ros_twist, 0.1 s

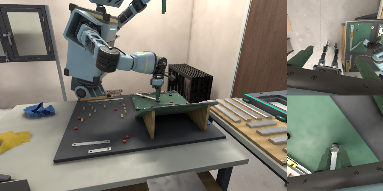R 451 -317 59, 0 -1 -100, -24 -97 0, 21. L 482 17 556, 0 0 -100, 0 -100 0, 110. Base. Camera 419 -1247 445, -6 92 -38, 100 6 0

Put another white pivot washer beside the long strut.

right_twist: {linear: {x: 0.000, y: -0.001, z: 0.027}, angular: {x: 0.00, y: 0.00, z: 0.00}}
right_gripper: {position: 0.000}
left_twist: {linear: {x: 0.000, y: 0.000, z: 0.000}, angular: {x: 0.00, y: 0.00, z: 0.00}}
left_gripper: {position: 0.110}
cmd_vel: {linear: {x: 0.000, y: 0.000}, angular: {z: 0.00}}
